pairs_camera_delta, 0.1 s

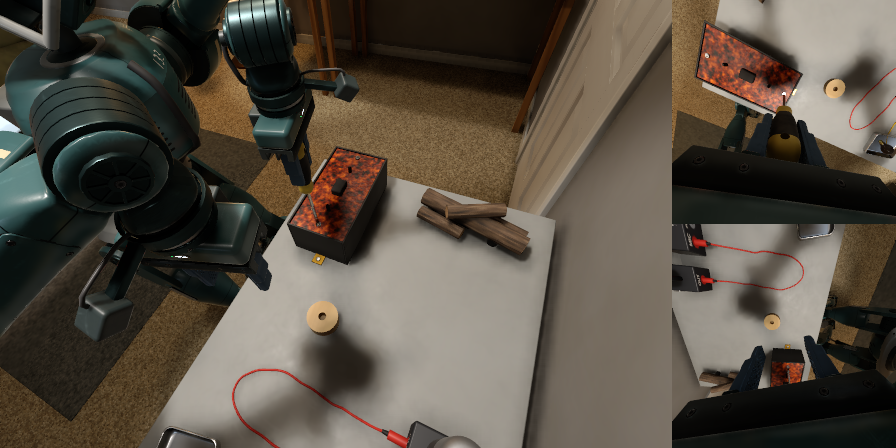R -114 60 374, 11 51 86, -99 -5 16, 55. L -55 -88 519, 11 55 83, -20 83 -52, 32. Base. Camera 628, -11 -56 -82

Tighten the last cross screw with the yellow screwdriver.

R: position x=+0 y=+0 z=+0 | L: position x=+0 y=+0 z=-1 rotation rx=-3.5 ry=-17.3 rz=-25.4 grip=-32 | base forward=+0 left=+0 turn_left=+0.0
